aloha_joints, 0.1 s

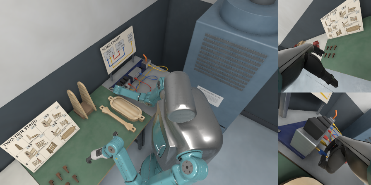R joints 10 17 28 77 -31 -99 100, 268 -592 31, -3 -9 -100, -69 -72 9, 2, tips 19 35 106, 19 57 107, 7 45 63. L joints 45 8 -41 113 11 -112 45, 469 62 286, 0 0 -100, -100 0 0, 96, tips 15 12 123, 21 -106 124, 4 -106 125. Torso joints 458. Base. Camera 294 417 1315, -9 -61 -79, -99 15 0
[0.790, 0.139, -0.721, 1.966, 0.188, -1.949, 0.785, 1.00, 0.015, 0.012, 0.123, 0.021, -0.106, 0.124, 0.004, -0.106, 0.125, 0.174, 0.301, 0.489, 1.352, -0.536, -1.735, 1.742, 0.02, 0.019, 0.035, 0.106, 0.019, 0.057, 0.107, 0.007, 0.045, 0.063, 0.458, 0.000, 0.000, 0.000]

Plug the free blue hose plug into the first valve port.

[0.790, 0.139, -0.721, 1.967, 0.188, -1.949, 0.785, 1.00, 0.015, 0.012, 0.123, 0.021, -0.106, 0.124, 0.004, -0.106, 0.125, 0.188, 0.309, 0.488, 1.330, -0.536, -1.728, 1.744, 0.00, 0.020, 0.054, 0.094, 0.022, 0.039, 0.095, 0.007, 0.045, 0.063, 0.458, 0.000, 0.000, 0.000]
